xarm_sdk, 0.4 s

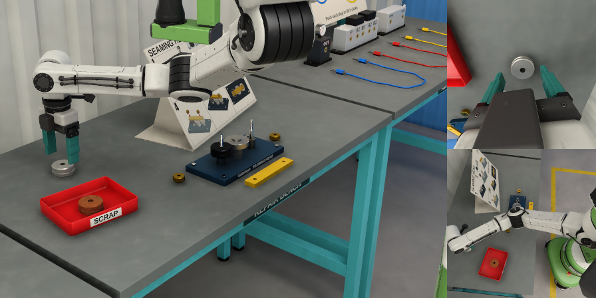R 919 -183 55, 0 0 -100, 95 -32 0, 77. Base. Camera 28 1107 797, 30 -85 -43, -94 -34 1
arm.set_servo_cartesian([918.6, -183.1, 54.8, -180.0, -0.2, 71.4])
arm.set_gripper_position(696)
base.move(0.0, 0.0, 0.0)

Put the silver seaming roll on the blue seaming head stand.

arm.set_servo_cartesian([919.6, -186.4, 22.4, -180.0, -0.2, 71.4])
arm.set_gripper_position(683)
